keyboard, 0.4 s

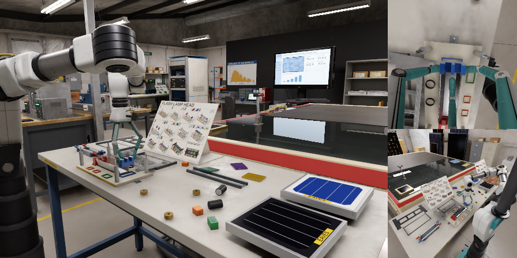R -281 295 1009, 0 100 -1, -93 0 -36, 40, tips 0 -35 199, 28 21 200, -8 5 194. Base. Camera 374, 0 18 98, 100 2 0

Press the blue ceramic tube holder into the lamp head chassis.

> f9 x14 thumb -1 0 0 index 1 -1 -1
